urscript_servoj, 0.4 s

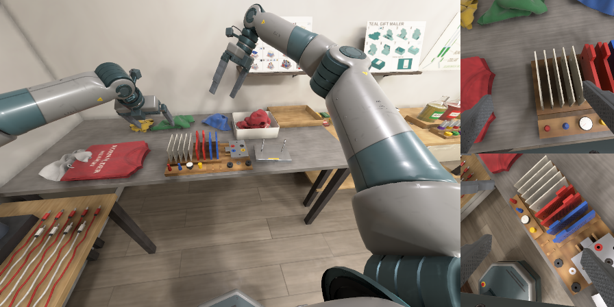R joints 108 28 -90 48 -58 94 -5, 770 -207 379, 2 47 -88, 51 -76 -40, 128. L joints 98 28 -87 91 -111 75 -126, 788 94 274, 56 -12 -82, -20 -98 0, 128. Torso joints 678. Base. Head -18 41. Camera 138 -27 611, 72 -24 -66, -31 -95 0
servoj([1.8786, 0.4911, -1.5734, 0.8390, -1.0126, 1.6352, -0.0854]) # right
rq_move(0) # right
servoj([1.7073, 0.4848, -1.5203, 1.5835, -1.9306, 1.3054, -2.2001]) # left
rq_move(0) # left
set_torso([0.678])
set_base([0.000, 0.000, 0.0000])
set_head([-0.3192, 0.7120])

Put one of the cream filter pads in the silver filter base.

servoj([1.7453, 0.5249, -1.5551, 0.7485, -1.0918, 1.5949, 0.2056]) # right
servoj([1.7071, 0.4841, -1.5204, 1.5822, -1.9307, 1.3050, -2.2006]) # left
set_base([0.000, 0.000, 0.0003])
